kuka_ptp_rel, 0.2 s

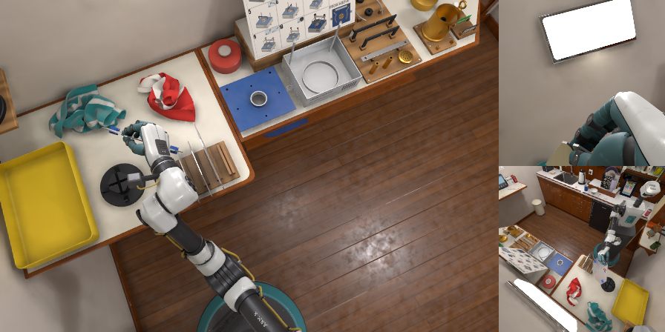R joints 55 0 90 -11 -65 63, 718 -246 368, 79 37 -50, 55 -77 31, 0, tips 14 39 124, 20 51 125, 5 51 125, -12 50 121, -26 51 109. Torso joints 335. Base. Camera 291 -256 1133, 20 -19 -96, -69 -72 0

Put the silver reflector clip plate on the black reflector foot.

PTP_REL {A1 1.21, A2 1.37, A3 -3.88, A4 14.44, A5 1.78, A6 -7.15}
SET_index({index_x -0.3, index_y -2.7, index_z -1.1})
SET_ring({ring_x -0.4, ring_y 1.3, ring_z 0.5})
SET_little({little_x 0.1, little_y 1.2, little_z 0.1})
